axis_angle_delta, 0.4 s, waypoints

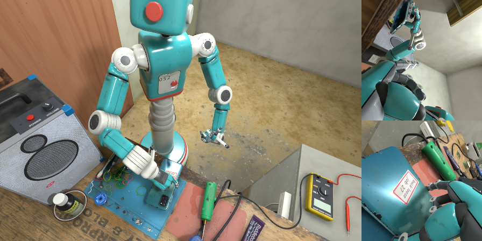R 428 -152 30, -2 -1 -100, 70 71 -2, 47, tips 11 -6 81, 12 72 79, 4 30 42, -6 28 37, -15 28 34. L 328 82 53, 7 -1 100, -14 99 2, 60, tips 11 18 77, 15 -78 78, 4 -25 70, -7 -25 71, -17 -61 71. Camera 601 -220 651, -50 29 -81, 41 91 7

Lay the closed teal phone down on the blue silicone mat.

right position: 1.1 -1.4 -0.6; rotation: 0.00 0.02 -1.00 4.1; gripper: 3.2; thumb: -0.1 2.1 -0.1; index: 0.1 -3.4 -0.1; middle: 0.0 0.0 0.0; ring: 0.0 0.0 0.0; little: 0.0 0.0 0.0
left position: 0.0 0.0 0.0; rotation: -0.99 -0.16 0.03 0.1; gripper: 5.9; thumb: -0.1 0.0 0.0; index: 0.0 0.0 0.0; middle: 0.0 0.0 -0.1; ring: 0.0 0.0 0.0; little: 0.0 0.0 0.0
